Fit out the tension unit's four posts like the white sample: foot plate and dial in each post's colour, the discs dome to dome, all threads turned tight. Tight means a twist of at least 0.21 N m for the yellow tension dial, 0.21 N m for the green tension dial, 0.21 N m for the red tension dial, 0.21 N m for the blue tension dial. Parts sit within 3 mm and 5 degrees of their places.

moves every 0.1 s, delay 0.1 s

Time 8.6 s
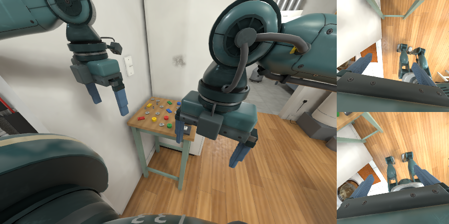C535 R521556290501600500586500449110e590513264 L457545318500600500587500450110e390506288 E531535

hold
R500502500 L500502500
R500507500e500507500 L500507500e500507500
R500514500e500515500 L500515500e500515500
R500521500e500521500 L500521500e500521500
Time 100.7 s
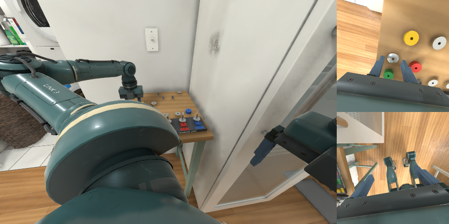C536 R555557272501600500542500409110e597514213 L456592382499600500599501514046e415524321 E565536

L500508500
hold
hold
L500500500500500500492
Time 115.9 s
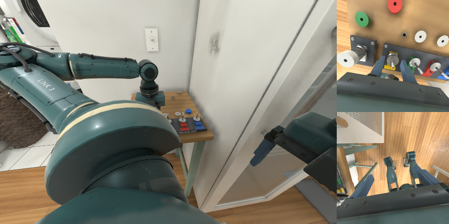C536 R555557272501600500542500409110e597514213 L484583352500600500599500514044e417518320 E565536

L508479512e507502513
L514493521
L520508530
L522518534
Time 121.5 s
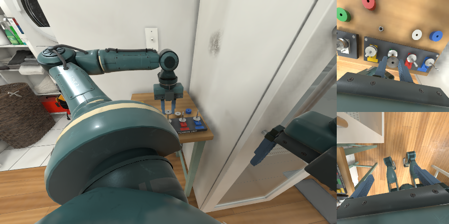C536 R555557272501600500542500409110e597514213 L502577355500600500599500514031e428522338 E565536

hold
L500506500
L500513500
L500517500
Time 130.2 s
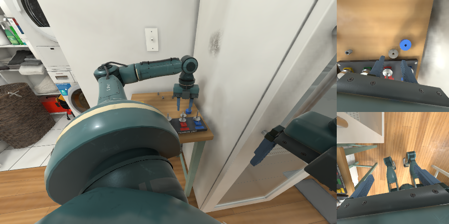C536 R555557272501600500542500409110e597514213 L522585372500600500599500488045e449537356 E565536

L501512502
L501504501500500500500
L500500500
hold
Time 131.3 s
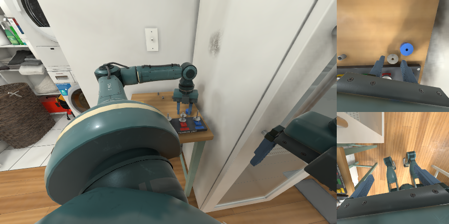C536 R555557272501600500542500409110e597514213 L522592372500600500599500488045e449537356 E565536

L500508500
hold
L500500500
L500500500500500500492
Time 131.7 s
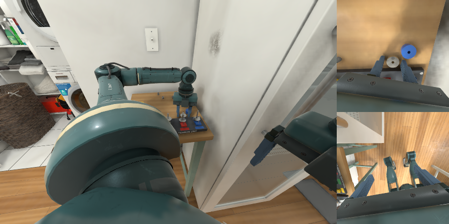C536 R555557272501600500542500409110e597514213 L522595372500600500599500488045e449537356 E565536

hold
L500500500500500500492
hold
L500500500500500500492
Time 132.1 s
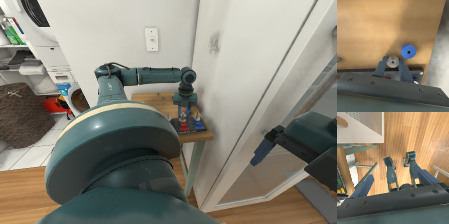C536 R555557272501600500542500409110e597514213 L522595372500600500599500488032e449537356 E565536

hold
L500500500500500500492
hold
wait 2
L500492500
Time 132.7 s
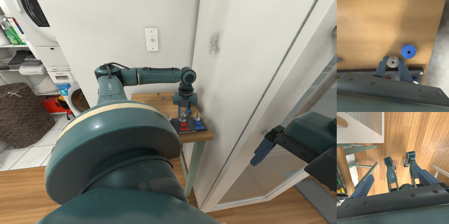C536 R555557272501600500542500409110e597514213 L522595372500600500599500488031e449537356 E565536

L500482499500499500500
L499471497500496500500
L498465493500492500500
L498465489500488500500
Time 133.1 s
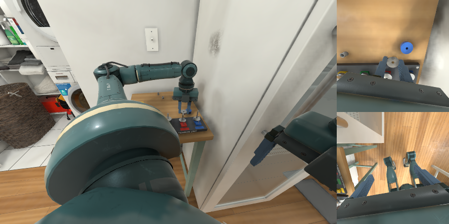C536 R555557272501600500542500409110e597514213 L522587372500600500600500492031e448537356 E565536

L497469485500485500500
L496475478499486500500
L494480473499489500500
L495490474
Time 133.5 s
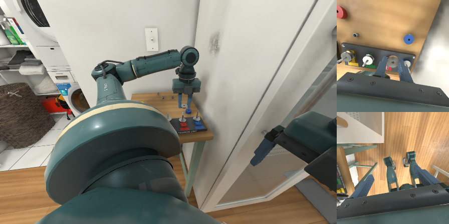C536 R555557272501600500542499409110e597514213 L520575364500600500599500511031e448536355 E565536

L496498479500498501500
L498502488
hold
hold
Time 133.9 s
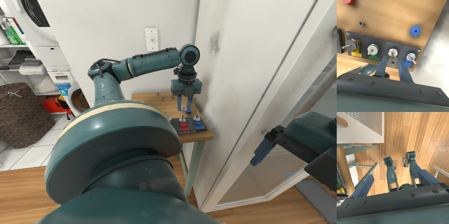C536 R555557272501600500542500409110e597514213 L519573357499600500599501515031e446534354 E565536

hold
L500500500
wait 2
L500502500
L500504500
L500505500
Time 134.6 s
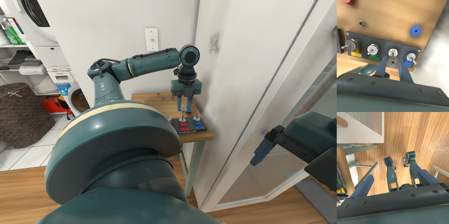C536 R555557272501600500542500409110e597514213 L519574357499600500599501514031e446534354 E565536

L500504500
L501504500
L500504500
L500504500
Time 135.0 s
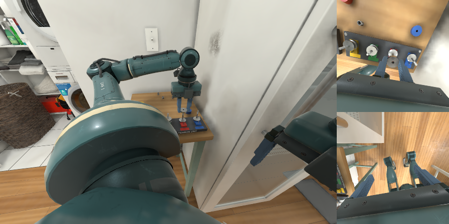C536 R555557272501600500542500409110e597514213 L519576357499600500599501514031e445534354 E565536

L500504500
hold
hold
hold
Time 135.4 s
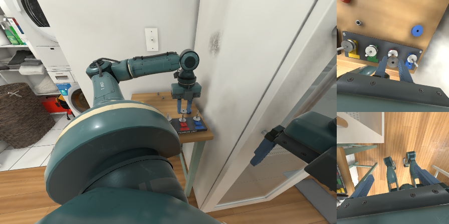C536 R555557272501600500542500409110e597514213 L519577357499600500599501514031e445533354 E565536

L500506500
L500512500
L500517500
L500518500
L500516500
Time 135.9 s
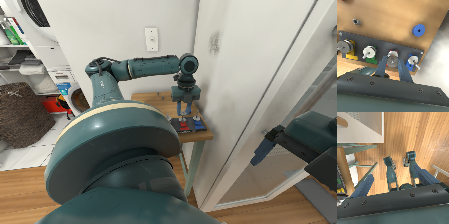C536 R555557272501600500542500409110e597514213 L519581357499600500599501514031e445533353 E565536

L500511500
hold
L500501500
L500500500
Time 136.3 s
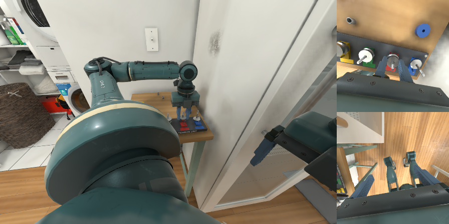C536 R555557272501600500542500409110e597514213 L519586357499600500599501514031e444532353 E565536

hold
L500500500500500500512
hold
hold
hold
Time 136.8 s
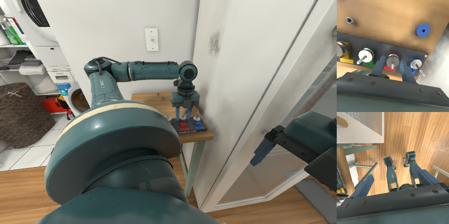C536 R555557272501600500542500409110e597514213 L519586357499600500599501514043e444532353 E565536

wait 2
L500489500
L500478501
L500470505501501500500
L500470512502502500500
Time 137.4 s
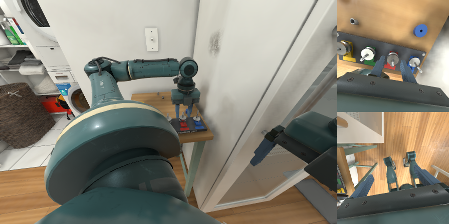C536 R555557272501600500542500409110e597514213 L519582357499600500599500514043e444532353 E565536

L501478528503503500500
L501489543504504501503
L501500553506504501500
L502506556507505501500
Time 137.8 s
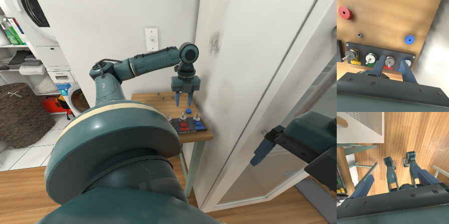C536 R555557272501600500542500409110e597514213 L519572368499600504599500510046e447535355 E565536

L502507558508506501500
L502508559508506500500
L502508559508506500500
L503508559509506500500
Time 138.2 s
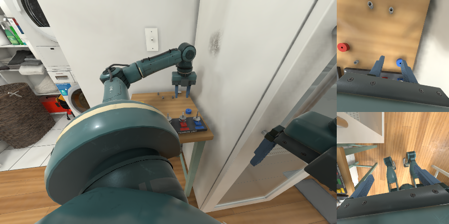C536 R555557272501600500542500409110e597514213 L520575391499599514600500503046e453541358 E565536

L503508558509506500500
L503508558508506500500e523515506
L503508558508505500500
L503509558508505500500
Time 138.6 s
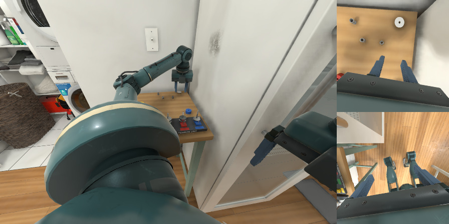C536 R555557272501600500542500409110e597514213 L521578415501597524600501494046e462548361 E565536

L503513557507504499500
L503516552505503499500
L502519537
L501519521
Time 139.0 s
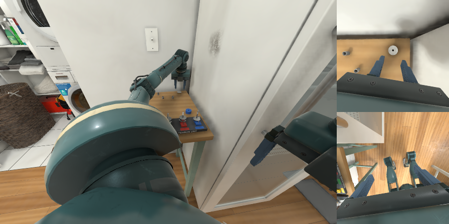C536 R555557272501600500542500409110e597514213 L522583438503595531599500489046e477552363 E565536

L500512510
L500504504502500500500
hold
hold
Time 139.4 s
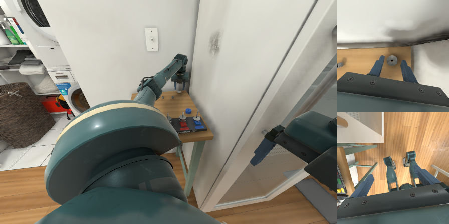C536 R555557272501600500542500409110e597514213 L522588444503595532599501488046e482553363 E565536

hold
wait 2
L501506501
L501513501
L501516500
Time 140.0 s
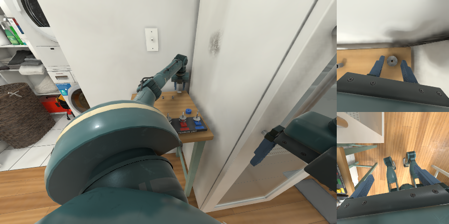C536 R555557272501600500542500409110e597514213 L522589444503594533599501488046e482553363 E565536

L499513500
L499507500
L500503500
hold
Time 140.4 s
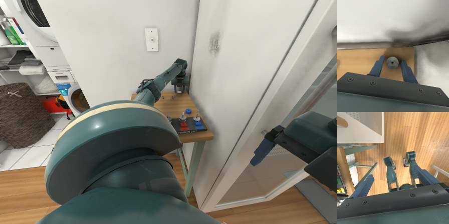C536 R555557272501600500542500409110e597514213 L522594444503594533599501488046e481555363 E565536

L500500500500500500492
hold
L500500500500500500492
L500500500500500500492
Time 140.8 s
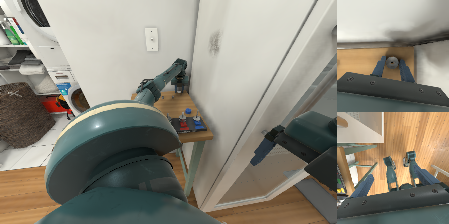C536 R555557272501600500542500409110e597514213 L522594444503594533599501488038e481555363 E565536

hold
L500500500500500500492
hold
L500500500500500500492
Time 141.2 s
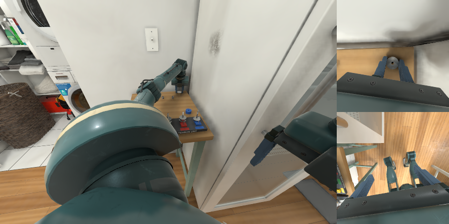C536 R555557272501600500542500409110e597514213 L522594444503594533599501488032e481555363 E565536

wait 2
L500491498
L501481493
L504474480500499500500
L506474465500498500500
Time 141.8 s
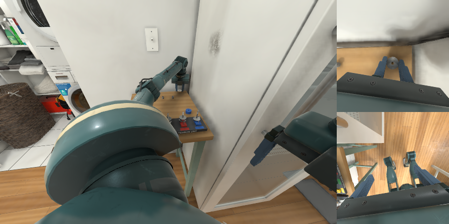C536 R555557272501600500542500409110e597514213 L523589442503594533599501488032e480554363 E565536

L507479454500496500500e467492498
L508484448499495500500
L509488446499495500500
L509489445499494500500
